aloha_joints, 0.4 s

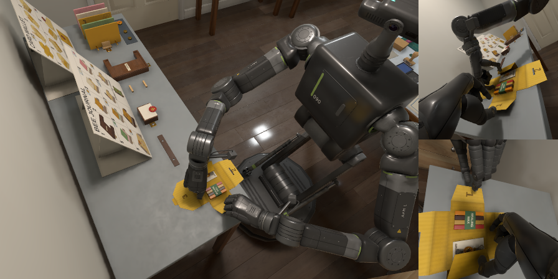R joints 59 9 -50 73 49 -90 -13, 524 -29 820, -19 -31 -93, 49 79 -36, 39, tips 15 9 115, 15 83 116, 6 44 75, -10 40 66, -22 39 60. L joints 29 43 -36 106 83 -41 -36, 475 102 844, 23 -41 -88, -43 77 -47, 8, tips 15 -30 124, 15 -63 125, 6 -44 74, -10 -40 66, -21 -39 60. Torso joints 268. Base. Camera 755 302 1738, -32 -44 -84, -88 47 9
[0.506, 0.757, -0.632, 1.847, 1.442, -0.712, -0.633, 0.09, 0.015, -0.030, 0.124, 0.015, -0.063, 0.125, 0.006, -0.044, 0.074, -0.010, -0.040, 0.066, -0.021, -0.039, 0.060, 1.025, 0.158, -0.879, 1.277, 0.855, -1.576, -0.219, 0.41, 0.015, 0.009, 0.115, 0.015, 0.083, 0.116, 0.006, 0.044, 0.075, -0.010, 0.040, 0.066, -0.022, 0.039, 0.060, 0.268, 0.000, 0.000, 0.000]

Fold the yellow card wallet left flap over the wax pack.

[0.486, 0.735, -0.644, 1.813, 1.448, -0.692, -0.681, 0.09, 0.015, -0.030, 0.124, 0.016, -0.063, 0.125, 0.006, -0.044, 0.075, -0.010, -0.040, 0.067, -0.021, -0.039, 0.060, 1.022, 0.158, -0.882, 1.272, 0.855, -1.576, -0.221, 0.42, 0.014, 0.009, 0.116, 0.015, 0.087, 0.117, 0.006, 0.044, 0.075, -0.010, 0.040, 0.066, -0.021, 0.039, 0.059, 0.268, 0.000, 0.000, 0.000]
